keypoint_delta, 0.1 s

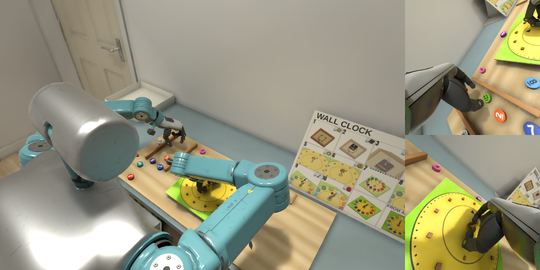R -6 761 639, 1 100 0, 81 -1 59, 14, tips 17 26 107, 18 67 108, 6 45 63. L -143 720 854, 0 100 0, -90 1 -43, 21, tips 15 -22 124, 15 -72 126, 6 -44 74. Base. Camera 801, -3 62 78, 100 4 0

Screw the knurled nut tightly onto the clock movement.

R501501500510500484489500514t499496500i499503499m500499506 L500501500504499502496499498t500501500i500499499m500500500 B500500500
